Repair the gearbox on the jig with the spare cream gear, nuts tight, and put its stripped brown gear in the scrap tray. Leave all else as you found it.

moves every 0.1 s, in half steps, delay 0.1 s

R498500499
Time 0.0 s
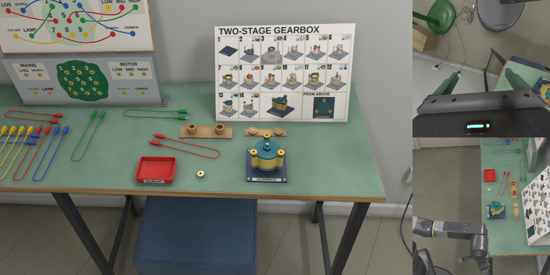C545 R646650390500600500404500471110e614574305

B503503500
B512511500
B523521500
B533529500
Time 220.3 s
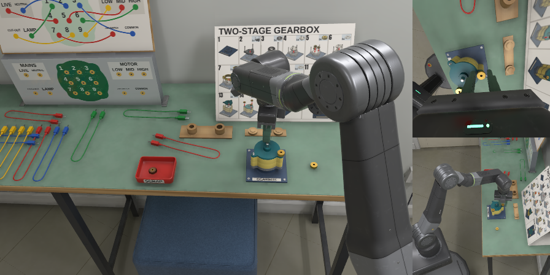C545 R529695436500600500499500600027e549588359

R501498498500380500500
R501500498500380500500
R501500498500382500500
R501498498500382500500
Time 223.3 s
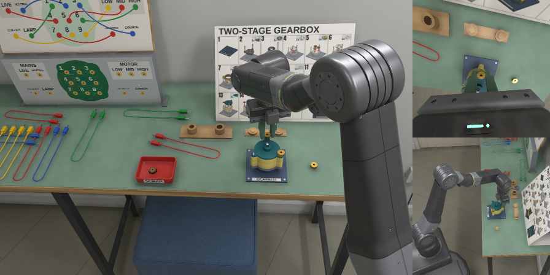C545 R529694436500600500600500496019e549588358

R501500498500618500500
R501500498500618500500
R501500498500620500500
R501500498502620501500
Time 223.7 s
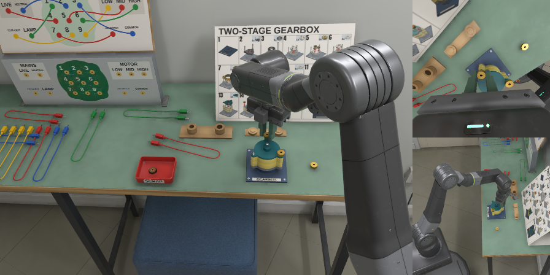C545 R529694436501600500559499420019e548588359

R501500498502620501500
R501500498500618500500
R501500498500618500500
R501500498500620500500
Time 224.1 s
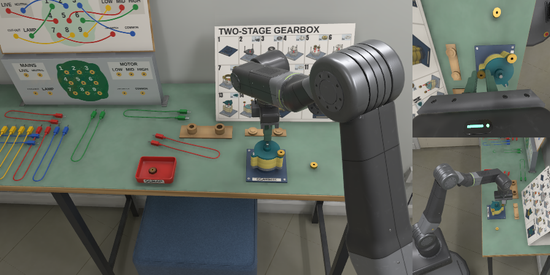C545 R529694436500600500474500403019e549588359

R501500498500620500500
R501500498500620500500
R501500498500620500500
R501500498500620500500
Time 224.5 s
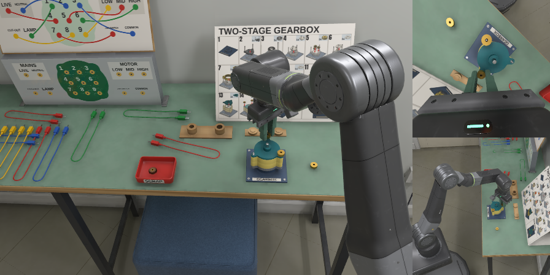C545 R529694436500600500413500450019e549588359

R501500498500618500500
R501500498500618500500
R501500498500620500500
R501500498500620500500
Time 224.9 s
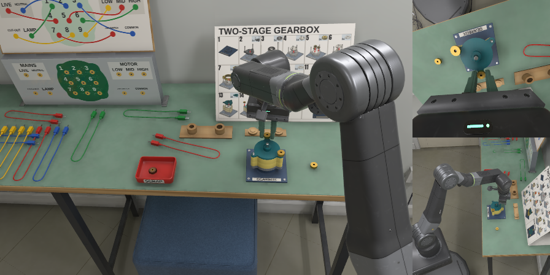C545 R529694436500600500412500547019e549588359

R501500498500620500500
R501500498500620500500
R501500498500618500500
R501500498500618500500
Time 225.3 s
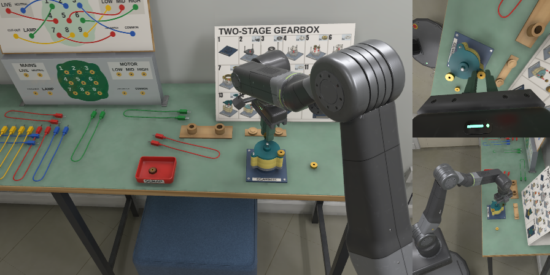C545 R529694436500600500482500598019e549588359

R501500498500612500515
R501500498500570500508
R501500498500524500500
hold
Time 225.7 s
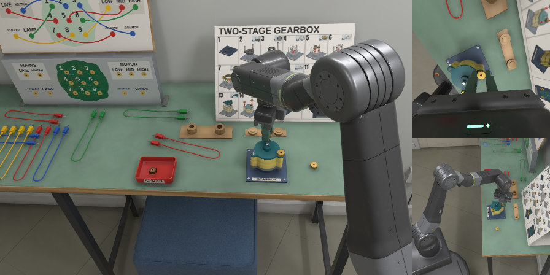C545 R529694436500600500545500589019e549588359

hold
hold
hold
hold
R501498498500450500500
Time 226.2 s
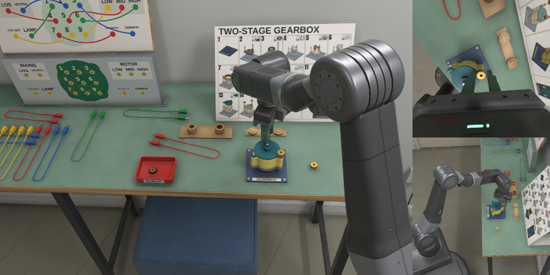C545 R529695436500600500545500589027e549588359

R501498498500400500500
R501498498500382500500
R501498498500382500500
R501498498500382500500
